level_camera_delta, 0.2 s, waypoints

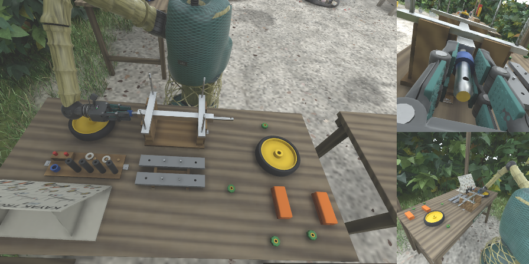R -272 657 547, 100 0 -2, -2 0 -100, 23. Base. Camera 768, 6 82 57, 100 -8 0

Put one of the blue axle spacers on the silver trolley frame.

R523500500499500500490 B500500500
